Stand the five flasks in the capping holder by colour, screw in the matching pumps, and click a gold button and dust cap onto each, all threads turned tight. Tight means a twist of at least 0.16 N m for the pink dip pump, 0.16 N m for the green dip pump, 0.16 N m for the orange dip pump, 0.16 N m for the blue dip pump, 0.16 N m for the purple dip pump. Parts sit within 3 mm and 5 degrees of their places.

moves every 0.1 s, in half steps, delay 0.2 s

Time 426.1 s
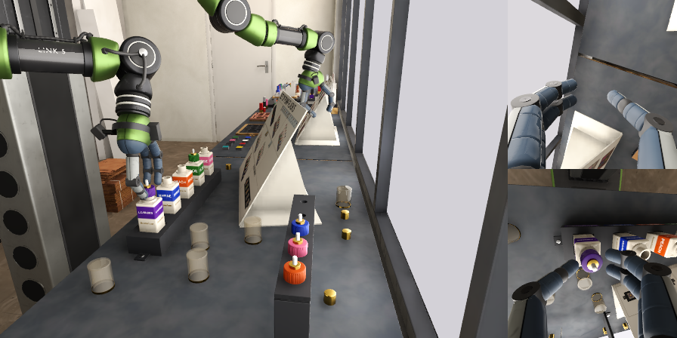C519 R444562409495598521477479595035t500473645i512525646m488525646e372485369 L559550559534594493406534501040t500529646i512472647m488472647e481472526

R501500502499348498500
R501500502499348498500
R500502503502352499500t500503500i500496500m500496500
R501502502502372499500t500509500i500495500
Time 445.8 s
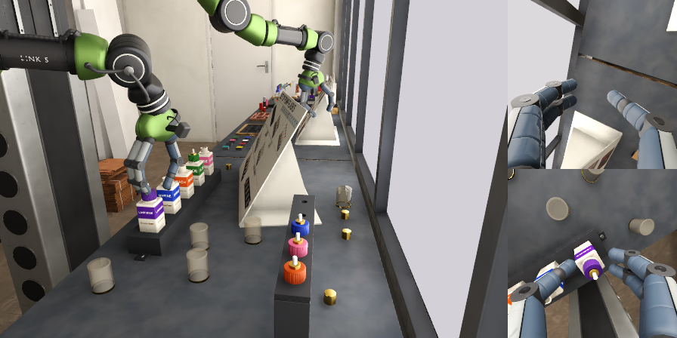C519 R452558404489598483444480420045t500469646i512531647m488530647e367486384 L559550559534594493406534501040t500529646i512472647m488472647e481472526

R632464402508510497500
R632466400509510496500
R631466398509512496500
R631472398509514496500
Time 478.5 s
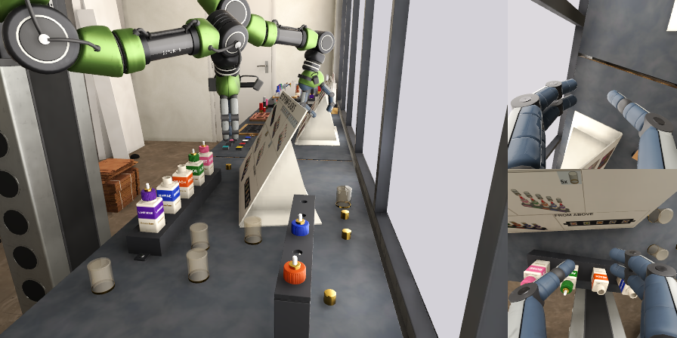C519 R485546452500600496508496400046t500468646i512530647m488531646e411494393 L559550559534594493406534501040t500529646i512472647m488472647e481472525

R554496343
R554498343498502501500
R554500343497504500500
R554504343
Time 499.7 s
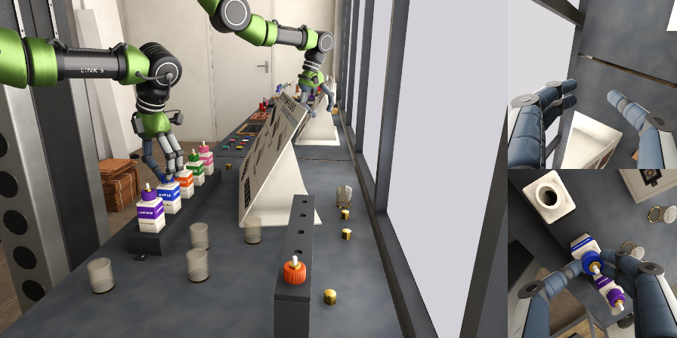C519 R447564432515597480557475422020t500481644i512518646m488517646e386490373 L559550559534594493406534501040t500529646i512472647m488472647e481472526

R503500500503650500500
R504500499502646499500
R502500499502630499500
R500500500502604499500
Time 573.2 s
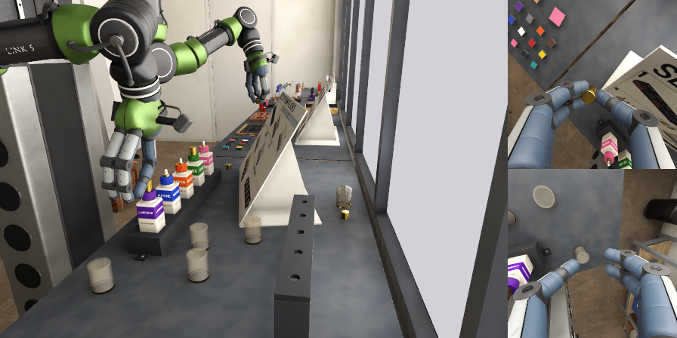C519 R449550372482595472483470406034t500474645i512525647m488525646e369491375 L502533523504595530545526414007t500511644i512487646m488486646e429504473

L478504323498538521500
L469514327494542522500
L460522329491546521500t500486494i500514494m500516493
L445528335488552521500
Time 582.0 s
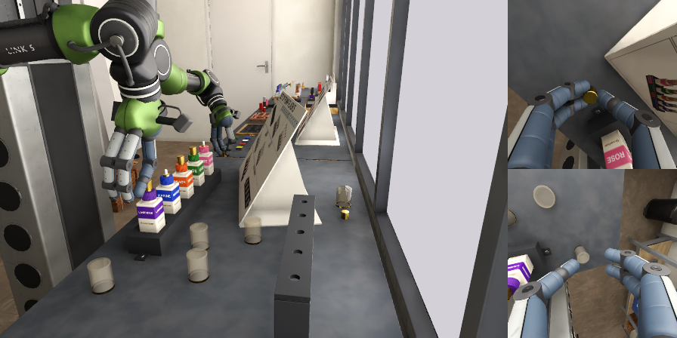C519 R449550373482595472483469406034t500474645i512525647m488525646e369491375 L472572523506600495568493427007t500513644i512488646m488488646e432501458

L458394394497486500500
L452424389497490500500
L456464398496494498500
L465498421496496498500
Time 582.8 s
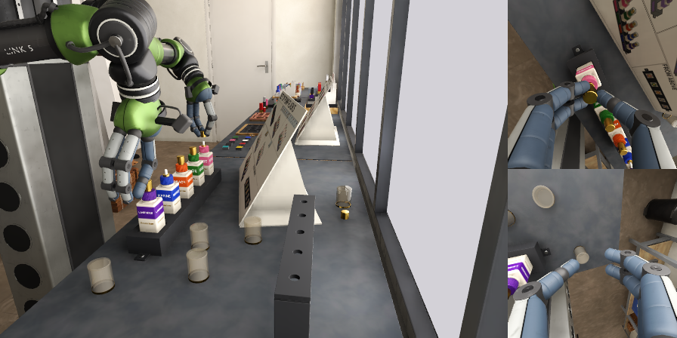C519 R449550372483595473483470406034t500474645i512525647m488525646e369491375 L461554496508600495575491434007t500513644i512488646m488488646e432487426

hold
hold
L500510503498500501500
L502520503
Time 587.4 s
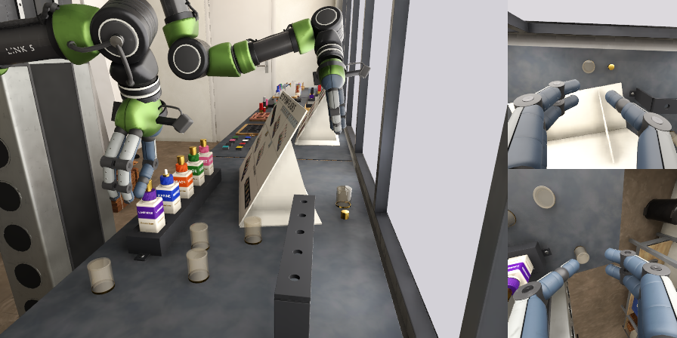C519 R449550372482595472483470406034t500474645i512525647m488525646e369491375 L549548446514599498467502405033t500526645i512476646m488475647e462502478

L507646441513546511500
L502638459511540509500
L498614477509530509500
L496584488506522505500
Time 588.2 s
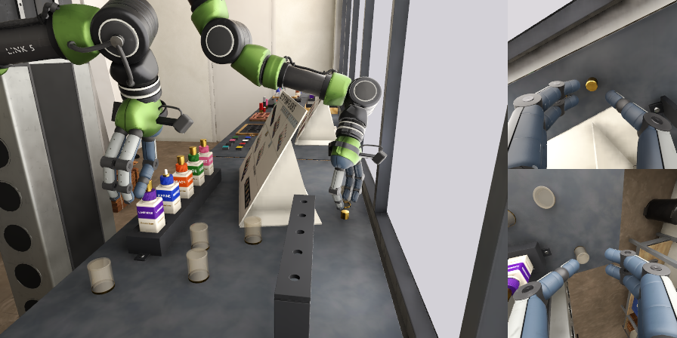C519 R449550372482595473483470406034t500474645i512525647m488525646e369491375 L550583433505600505434507425033t500526645i512476646m488475647e483493468

hold
hold
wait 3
L496498501
hold
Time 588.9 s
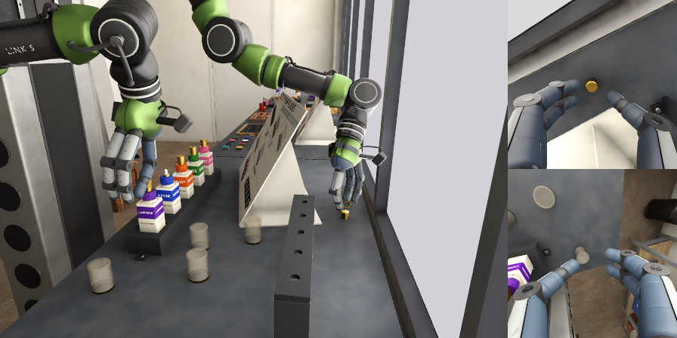C519 R449550372482595473483470406034t500474645i512525647m488525646e369491375 L550583433505600505434507425033t500526645i512476646m488475647e483493468

hold
hold
hold
L500516500
L501532502t500496500i500503500m500504500
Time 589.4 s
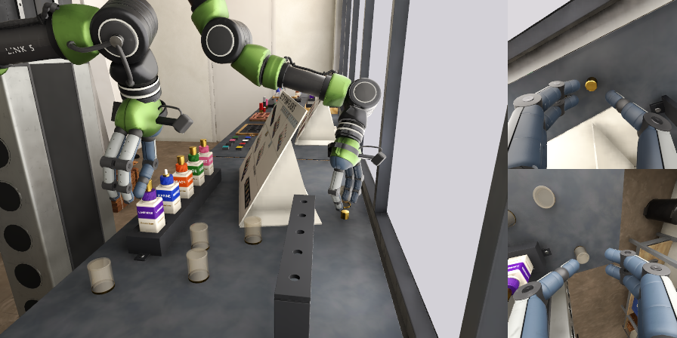C519 R449550372482595473483470406034t500474645i512525647m488525646e369491375 L550583433505600505434507425033t500526645i512476646m488475647e483493468

L501542502t500489500i500511500m500512500
L500540500t500489500m500512500
L500526500t500490500i500511500m500511500
Lt500495498i500503499m500504498
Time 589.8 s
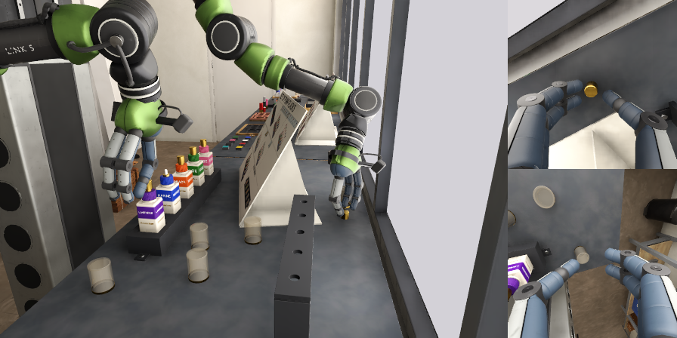C519 R449550372482595473483470406034t500474645i512525647m488525646e369491375 L550590433505600505434507425014t500516645i512485646m488485647e487490466

Lt500490495i500507497m500508496
Lt500484492i500512495m500513494
L498500501t500484493i500513495m500514495
hold
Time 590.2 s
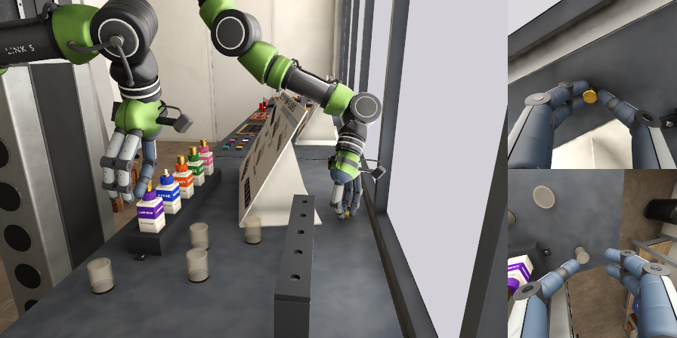C519 R449550372482595473483470406034t500474645i512525647m488525646e369491375 L550591433505600505434507425008t500513644i512487646m488487646e489489466

L498486497501500502500
L496462488
L491434464500498503500
L484410433499498506500
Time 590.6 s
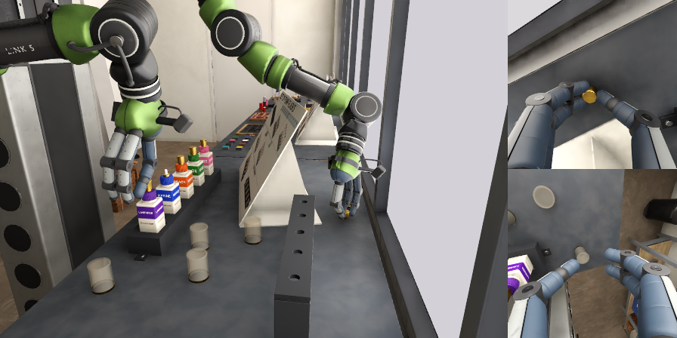C519 R449550372482595473483470406034t500474645i512525647m488525646e369491375 L550588432504600505434507425007t500512644i512487646m488488646e488490466

L468398405
L448396387502500506500
L421404387502500506500
L393414400
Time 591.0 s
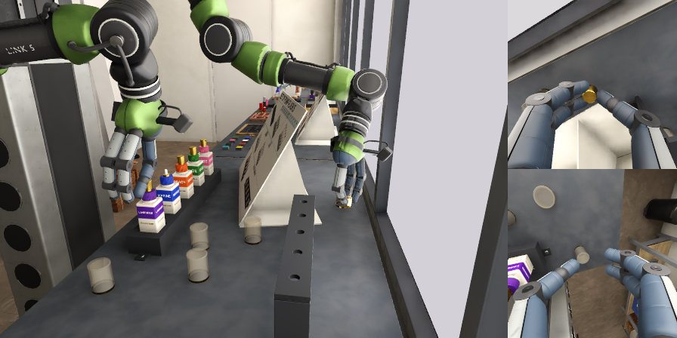C519 R449550372482595473483470406034t500474645i512525647m488525646e369491375 L546573419502600505435505424007t500512644i512487646m488487646e480493463

R498500501 L367426426502500503500
L347438455504500502500
L335448483
L329458510503500500500
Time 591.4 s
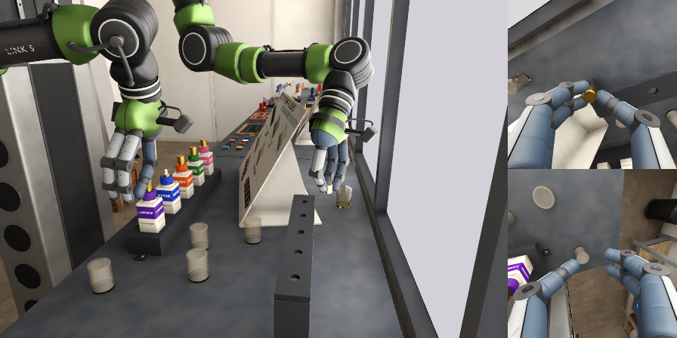C519 R449550372482595473483470406034t500474645i512525647m488525646e369491375 L527560405500600507435506424007t500512644i512487646m488487646e466499463

L329464530502500499500
L330468544503500498500
L332472555
L334474561500500497500
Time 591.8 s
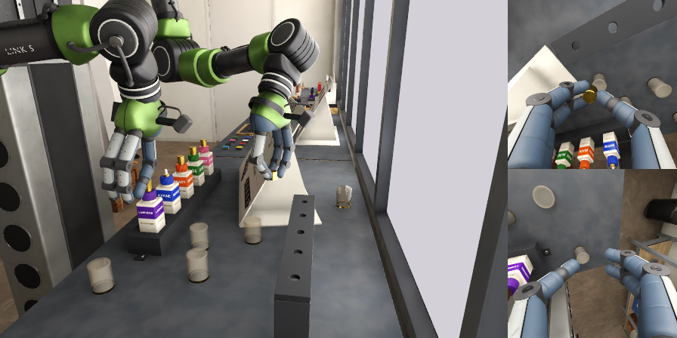C519 R449550372482595473483470406034t500474645i512525647m488525646e369491375 L495553409502600509435508425007t500512644i512487646m488487646e446504475

L334478568
L338480573498500497500
L343490574496500498500
L354500571494502499500
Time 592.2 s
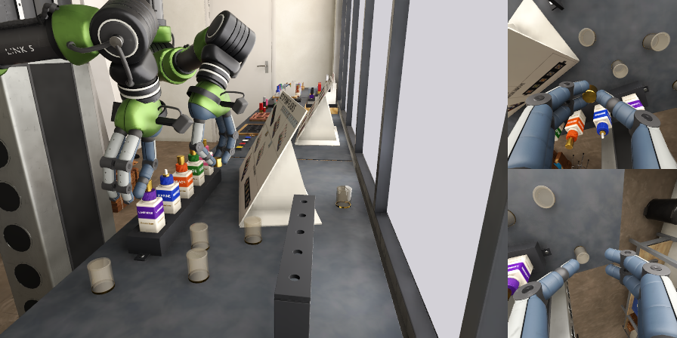C519 R449550372482595473483470406034t500474645i512525647m488525646e369491375 L471549418504600509435509425007t500512644i512487646m488487646e429503495

L380516559
L417532542494500502500
L453536524
L480526510
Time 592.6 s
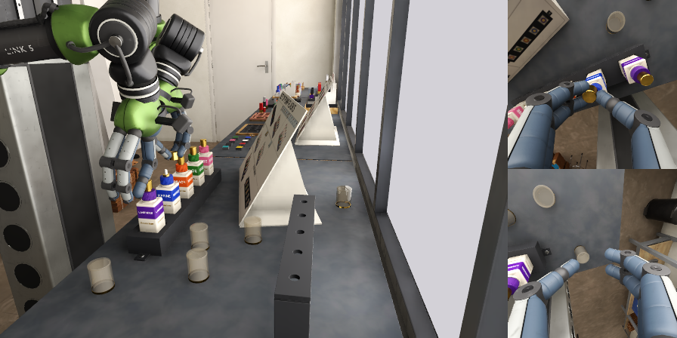C519 R449550373483595473483470406034t500474645i512525647m488525646e369491375 L450551429505600506434508425007t500512644i512487646m488487646e423496517

Lt500487494i500513494m500513494
hold
hold
hold
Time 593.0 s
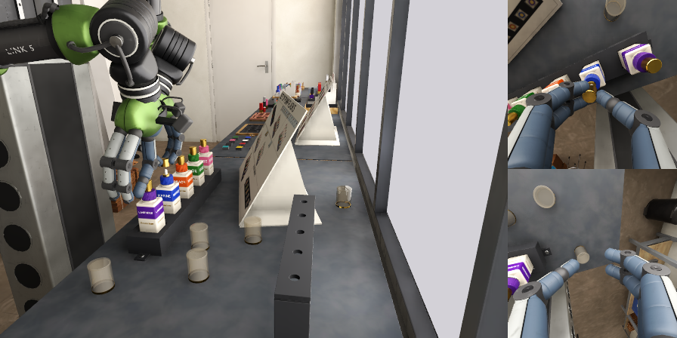C519 R449550372483595473483470406034t500474645i512525647m488525646e369491375 L447554430504600505435506424007t500512644i512488645m488488646e423495520

hold
hold
hold
L502502499
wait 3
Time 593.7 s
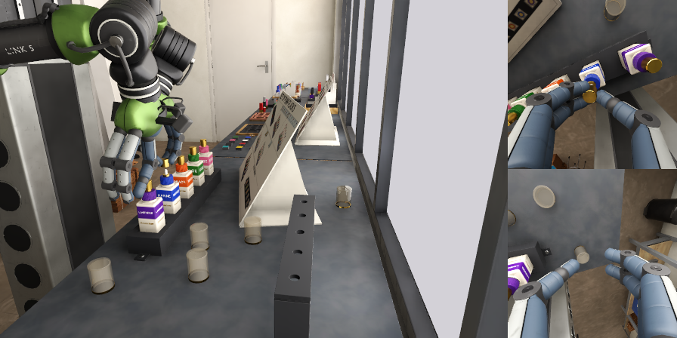C519 R449550373483595473483470406034t500474645i512525647m488525646e369491375 L447555430504600505435506424007t500512644i512488645m488488646e423495520

L500506503498500501500
L500512503497500502500
L500520503
L501522502
L500522500
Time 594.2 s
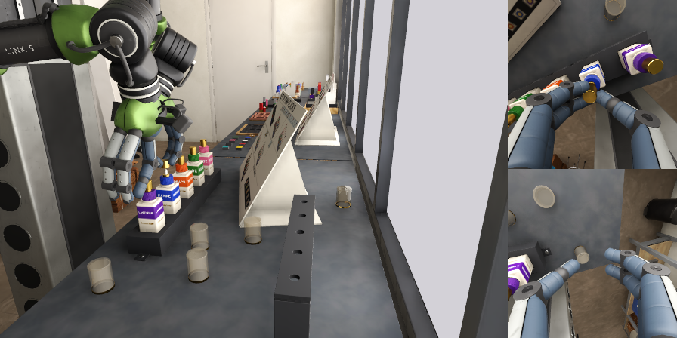C519 R449550373483595473483470406034t500474645i512525647m488525646e369491375 L447556430503600504435505424007t500512644i512488645m488488646e422494520

L500520500
L500518500
L500516500
hold
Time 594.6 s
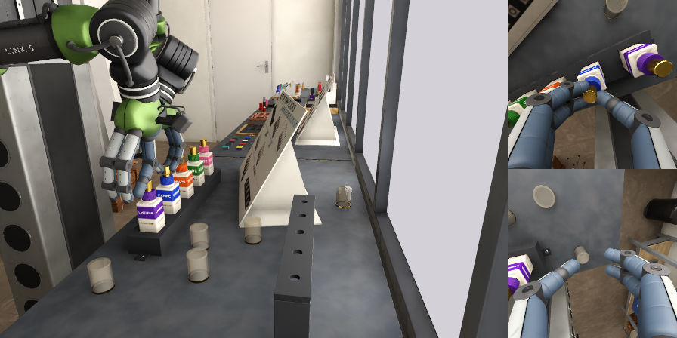C519 R449550373483595473483470406034t500474645i512525647m488525646e369491375 L447559430503600503435505424007t500513644i512488645m488488645e422494520

hold
hold
L501504502t500493498i500506498m500506498
L501500502t500500501i500501500m500501500
Lt500502500i500499500m500499500
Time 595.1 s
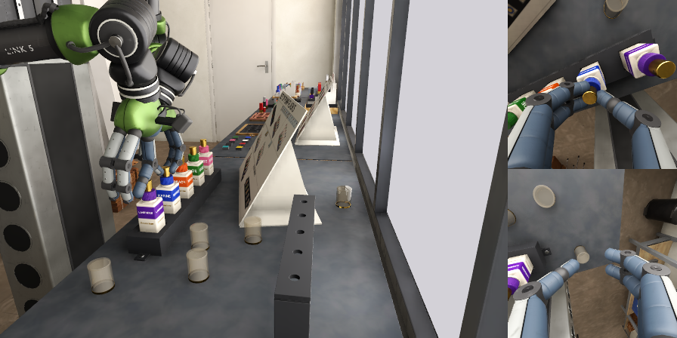C519 R449550373483595473483470406034t500474645i512525647m488525646e369491375 L447560430503600503435505424007t500513643i512488645m488488645e422495520

L502496499t500502500i500497500m500498500
L511480495t500503499i500496500m500497500
L525462487t500499499i500499500m500501500
L560472474501502502500t500508500i500491500m500490500
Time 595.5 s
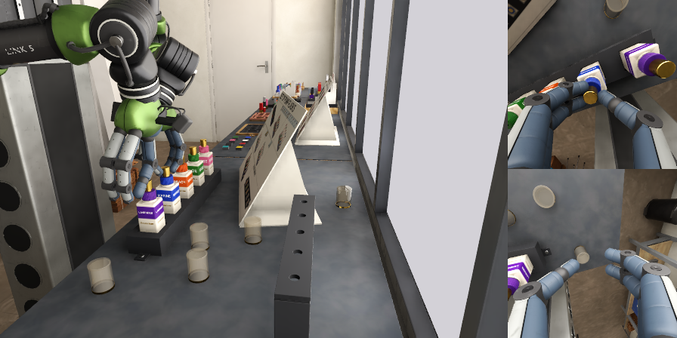C519 R449550373483595473483470406034t500474645i512525647m488525646e369491375 L448558430503600503435505424014t500516644i512485645m488485645e422495519

L591500459503504500500t500518502i500483501m500481501
L603544438505504496500t500519502i500482501m500481501
L593576420505504494500i500487501
L563590406t500506500
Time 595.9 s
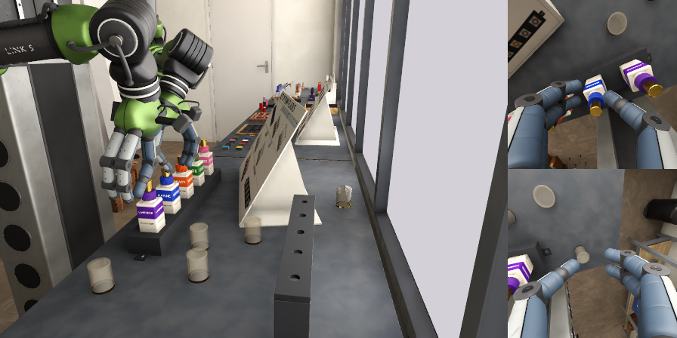C519 R449550373483595472483470406034t500474645i512525647m488525646e369491375 L460558424503600504434505425042t500530645i512471646m488471646e422500507

L536586400500500497500m500497500
L514570413499498498500
L502552434497496500500i500499500
L497532462
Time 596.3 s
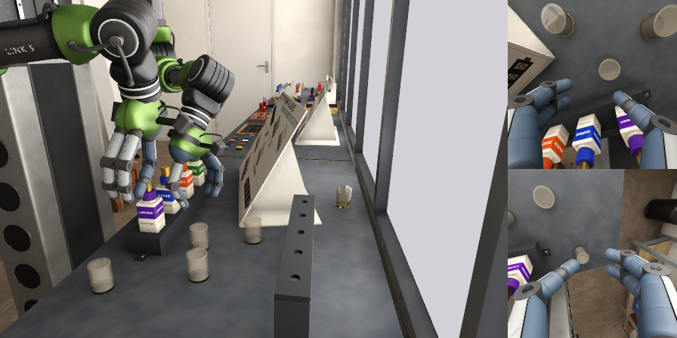C519 R449550372482595473483470406034t500474645i512525647m488525646e369491375 L468572408505600506433508426054t500536645i512465646m488465646e433504491

hold
hold
L498500501
hold
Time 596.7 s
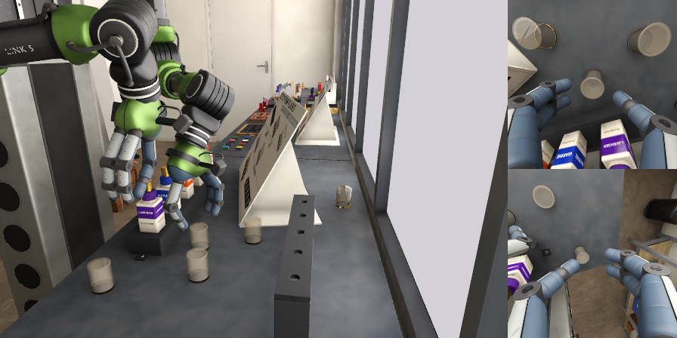C519 R449550372483595473483470406034t500474645i512525647m488525646e369491375 L468576403505600505434507425054t500536645i512465646m488465646e435504488

hold
L500518503
L498538504t500496500i500504500m500504500
L498550504t500488500i500512500m500512500
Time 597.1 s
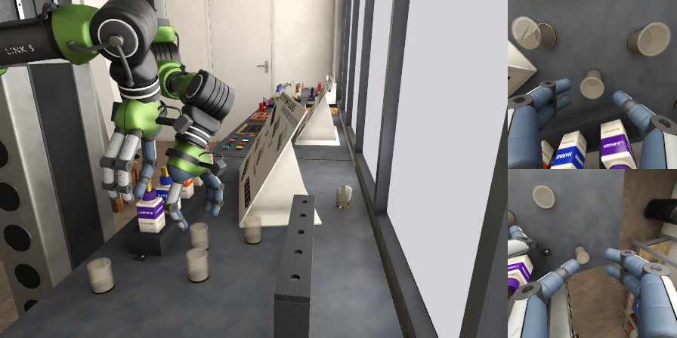C519 R449550372482595473483470406034t500474645i512525647m488525646e369491375 L468577403505600505434507425054t500536645i512465646m488465646e435504488

L498546501t500488500
L500530500t500489500i500511500m500512500
L500516500t500495498i500504499m500504499
Lt500487495i500510497m500509497
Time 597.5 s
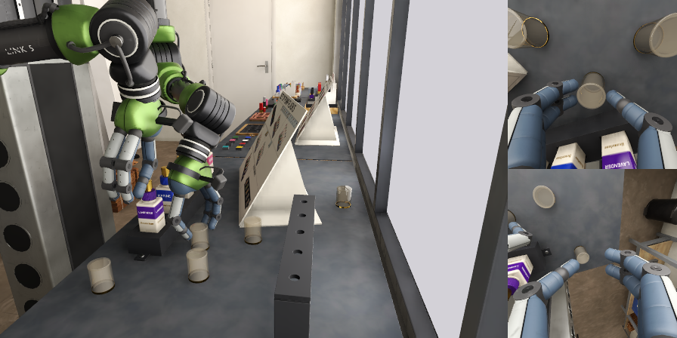C519 R449550372483595473483470406034t500474645i512525647m488525646e369491375 L468584404505600505434507425032t500525645i512476647m488476646e436504487

Lt500480492i500516495m500515495
Lt500479492i500517495m500516495
Lm500517495
L500488507i500517495
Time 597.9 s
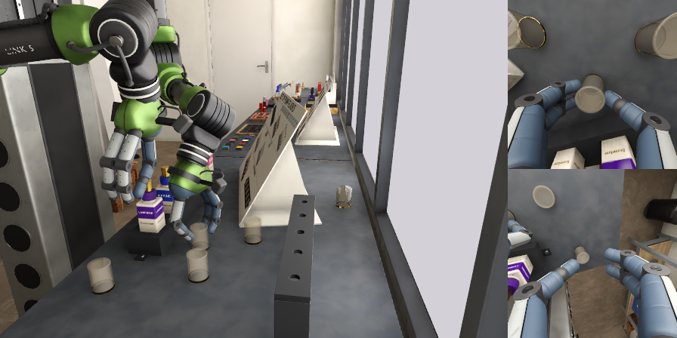C519 R449550372483595473483470406034t500474645i512525647m488525646e369491375 L468585404505600505434507425026t500522644i512478646m488478646e436504486

L497468517497498500500
L496440535496498501500
L492414557496498501500
L489390570
L484370571500500500500
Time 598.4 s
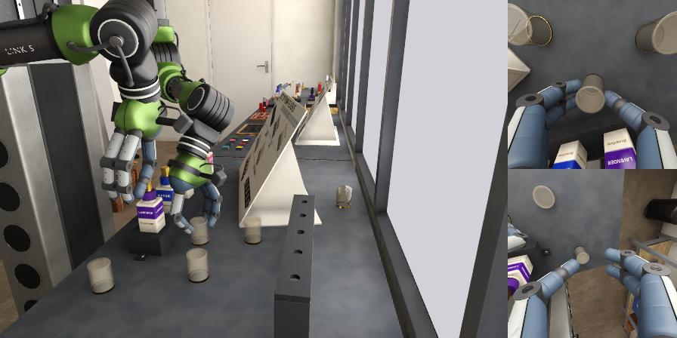C519 R449550372482595473483470406034t500474645i512525647m488525646e369491375 L467577408505600503435506424026t500522644i512478646m488478646e432504492

L470362564506502501500
L452362557508504501500
L432386556
L416422558
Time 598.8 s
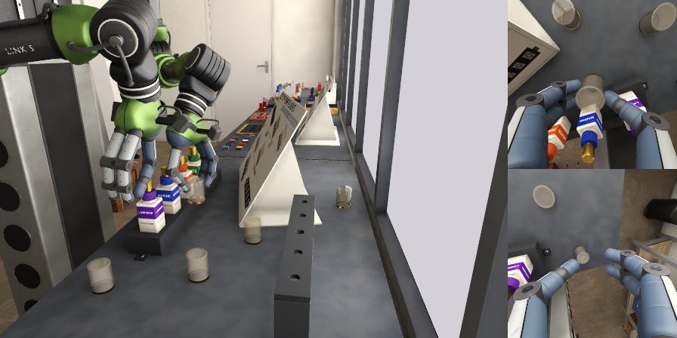C519 R449550373482595473483470406034t500474645i512525647m488525646e369491375 L464558418505600503435506424026t500522644i512478646m488478646e425501503

L417464555
L432500546500498500500
L456514532
L477514516
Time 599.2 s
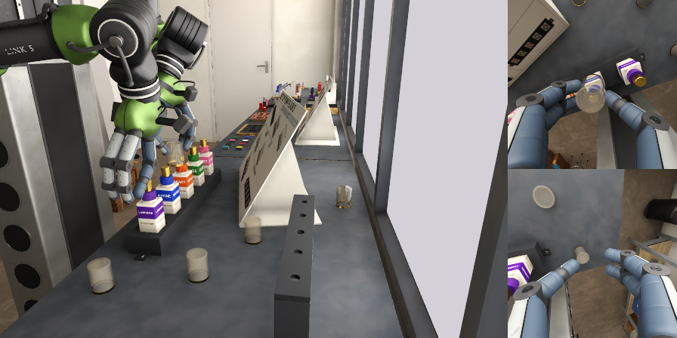C519 R449550372482595473483470406034t500474645i512525647m488525646e369491375 L451545428505600506434507425026t500522644i512478646m488478646e423496516

hold
hold
hold
hold
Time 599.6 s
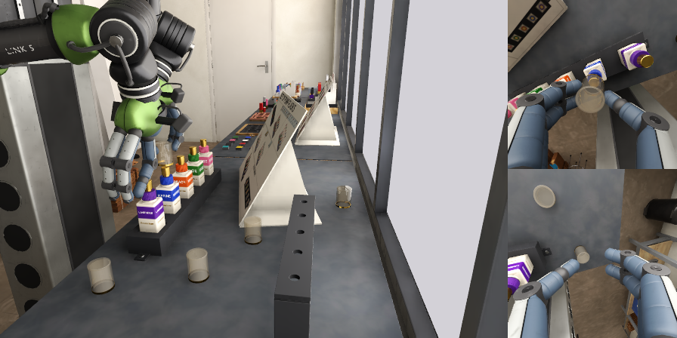C519 R449550373483595473483470406034t500474645i512525647m488525646e369491375 L447547431505600505435507425026t500522644i512478646m488478646e423495520

L499518498
L499538496
L499552496
L500554497
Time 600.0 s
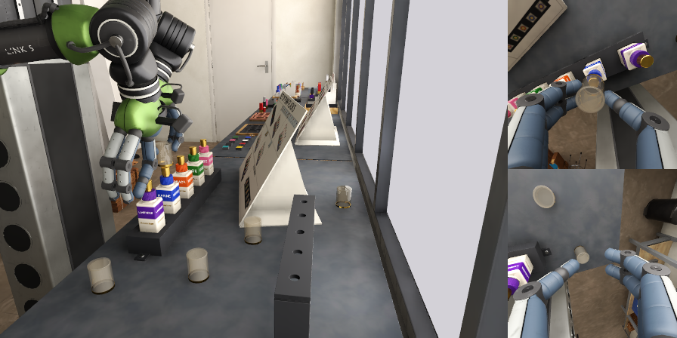C519 R449550373483595473483470406034t500474645i512525647m488525646e369491375 L447549430505600505435507425026t500522644i512478646m488478646e423495520

L500544500
L498534501
L498528501
L500518500
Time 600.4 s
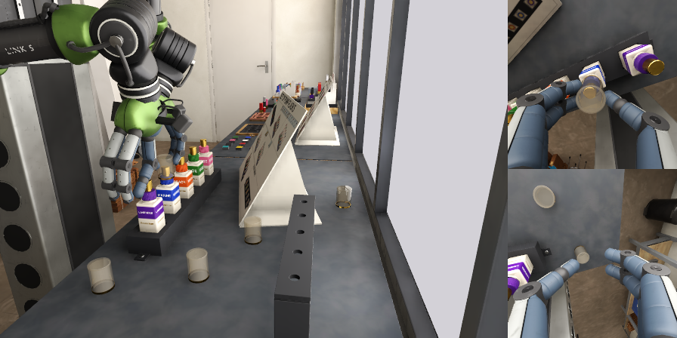C519 R449550372483595473483470406034t500474645i512525647m488525646e369491375 L447557430505600506435507425026t500522644i512478646m488478646e423495519

L500516500t500481493i500517493
L500514500
L500514500
hold
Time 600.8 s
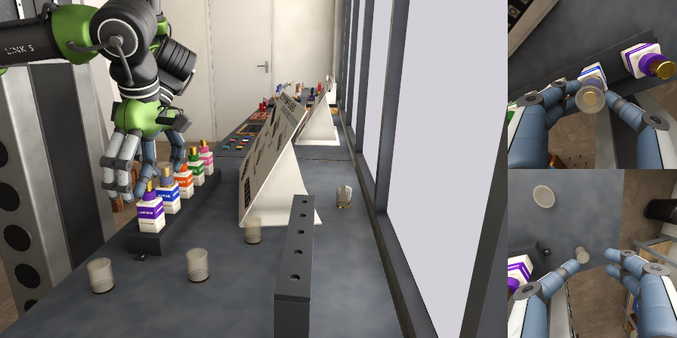C519 R449550373483595473483470406034t500474645i512525647m488525646e369491375 L447560430505600505435507425027t500522644i512478645m488478646e423495519

hold
R509474496502508499500
R522448489502516496500 L503510500502500499500t500486496i500514497m500514496
R555424473504530492500 L503506500t500495499i500505499m500505499
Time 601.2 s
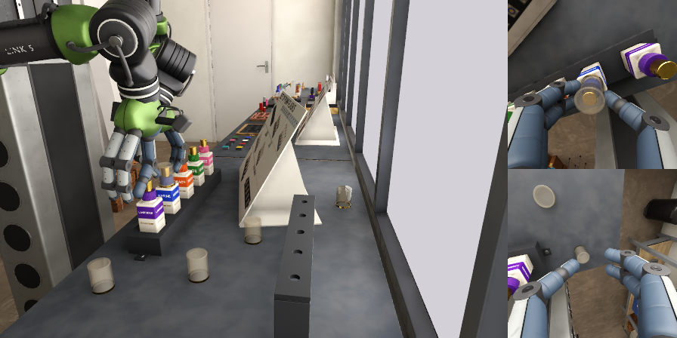C519 R449548372482595473481470407034t500474645i512525647m488525646e370491375 L447560430505600505435507425027t500521644i512477645m488477646e423495519

R584414456505540489500 L501502502t500501500i500499500m500499500
R614416440505548486500 Lt500502500i500498500m500498500
R631422428507550485500 L503498500t500503500i500497500m500497500
R635428417505550484500 L502478499t500504500i500496500m500496500
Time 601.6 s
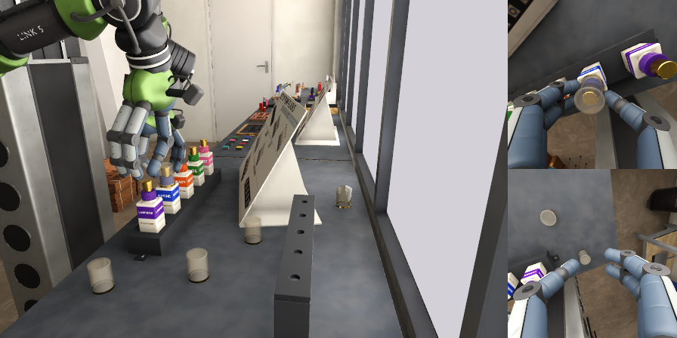C519 R463534365483597480458475413034t500474645i512525647m488525646e381497381 L447560430505600506435508425032t500524644i512475645m488475646e423495520

R632432410504546482500 L498452494t500505500i500496500m500496500
R626434401504542482500 L489430478t500510501i500492501m500492500
R622434395506536481500 L480422455i500493501m500493500
R618436390507528483500 L470438421
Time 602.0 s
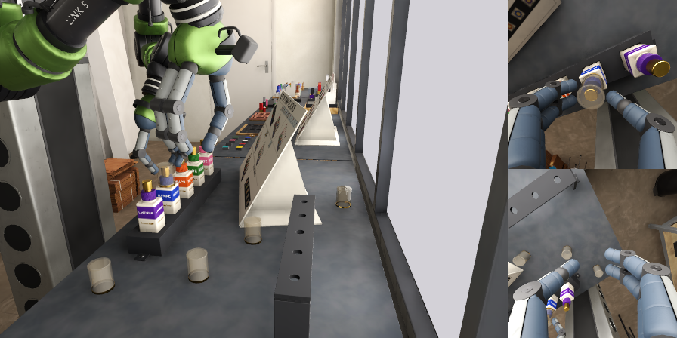C519 R483524353488598487436482425034t500474645i512525647m488525646e408504377 L447554429505600506435508425042t500530644i512470646m488470646e424495520

R616438387507522483500 L459464389t500503500
R616442384508516487500 L453496366t500502500
R615446382509512489500 L450520356500500503500i500499500
R608450387509508491500 L453540356
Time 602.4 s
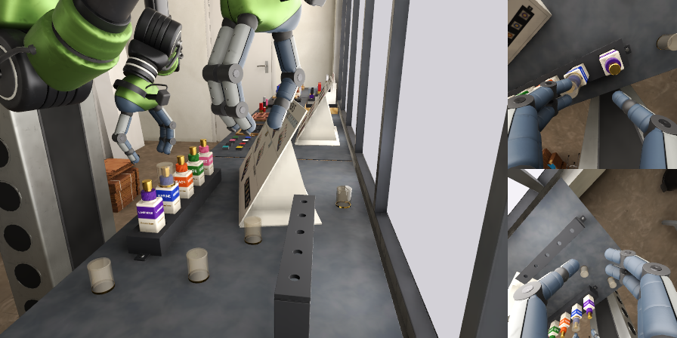C519 R504514334495600493425492435034t500474645i512525647m488525646e431503365 L441547413506600506435508425053t500536645i512465647m488466646e434501507

R600454396509504491500 L457556361
R581462417508502494500 L461572370
R560472439 L465586380
R534484468503500498500 L473596398
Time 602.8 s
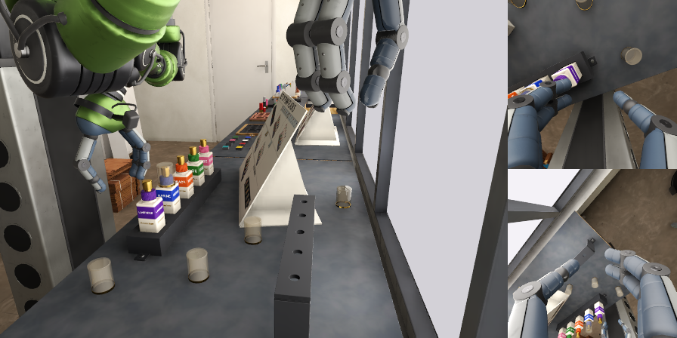C519 R521507316499600499422499437034t500474645i512525647m488525646e449496349 L434555389505600507435508425054t500536645i512465646m488465646e439505485

R515492487 L481598420
L490588448
L495570472
L499544491
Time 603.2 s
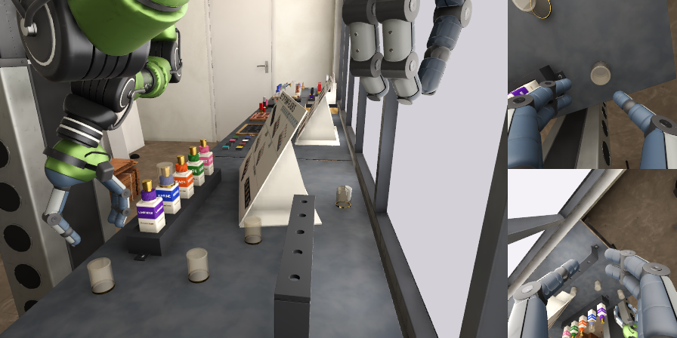C519 R526505311500600501422500437034t500474645i512525647m488525646e453493345 L430571374504600507435508425054t500537645i512465646m488465646e439504470

L500522500
L501506502497500500500
hold
hold
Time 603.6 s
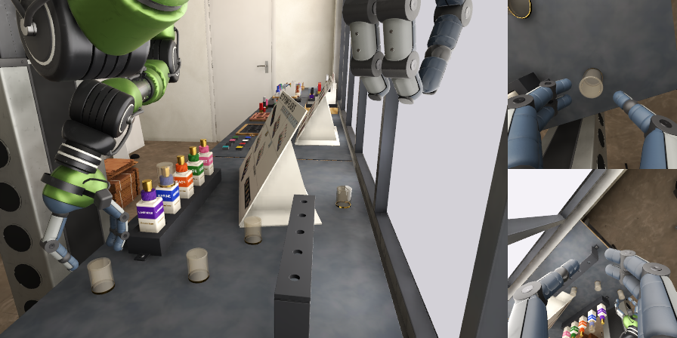C519 R526505311500600500422500437034t500474645i512525647m488525646e453493345 L430577372504600506434507425054t500537645i512465646m488465646e439504467

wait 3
R499496506 L498500504
hold
hold
R498498504 L497498502
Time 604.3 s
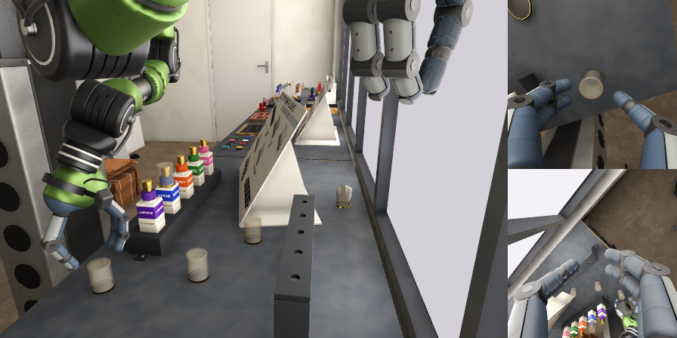C519 R526505312500600500422500437034t500474645i512525647m488525646e453493346 L430577373504600505435507425054t500537645i512465646m488465646e439504468

hold
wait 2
L501518504
L501536504t500496500i500504500m500504500
L501548504t500489500i500512500m500511500
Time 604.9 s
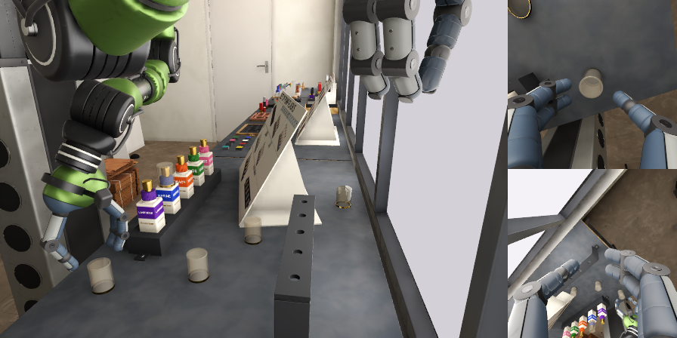C519 R526505312500600500422500437034t500474645i512525647m488525646e453493346 L430577373504600505434507425054t500537645i512465646m488465646e439504468

L500546503t500489500i500512500m500511500
L500530503t500489500i500511500m500511500
L500516503t500495499i500504499m500503499
Lt500501500i500501500m500502500
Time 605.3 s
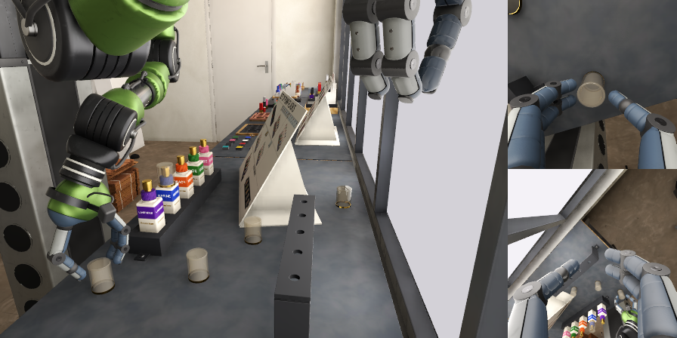C519 R526505312500600500422500437034t500474645i512525647m488525646e453493346 L430584373504600505435507425032t500526645i512476647m488476646e439503466

L500502503t500493498i500506498m500505499
Lt500484495i500513496m500512497
Lt500477491i500518494m500517495
L499488506
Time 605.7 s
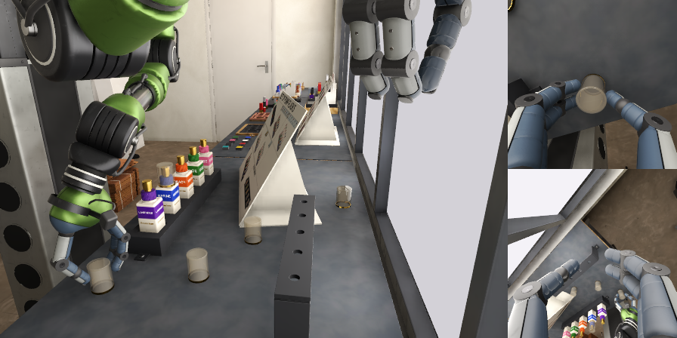C519 R526505312500600500422500437034t500474645i512525647m488525646e453493346 L430585373504600505435507425029t500524645i512478646m488478646e439503466

L503466510i500518494m500517494
L510436527
L520410548
L526390567500502500500
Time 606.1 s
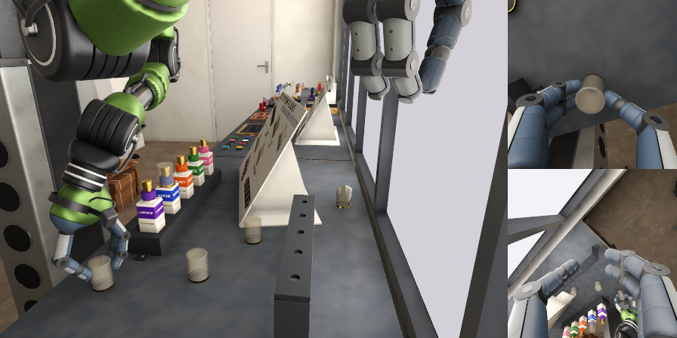C519 R526505312500600501422500437034t500474645i512525647m488525646e453493346 L431581374504600505435507425026t500522644i512478646m488478646e439504469

L531376577
L531370584
L528370591503500500500
L530390599
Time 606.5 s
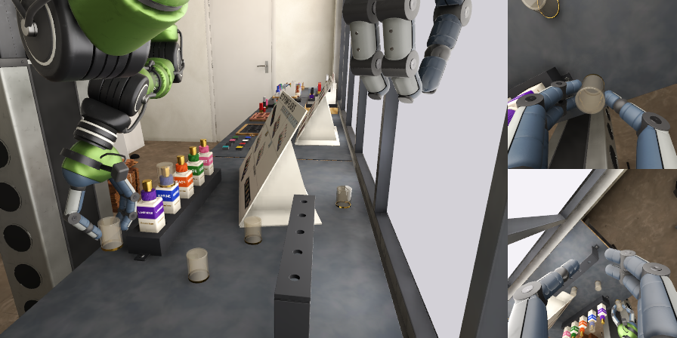C519 R526505312500600500422500437034t500474645i512525647m488525646e453493346 L435564384504600504434506425026t500522644i512478646m488478646e439505483

L531420608
L528460603502500499500
L521494584
L513512555
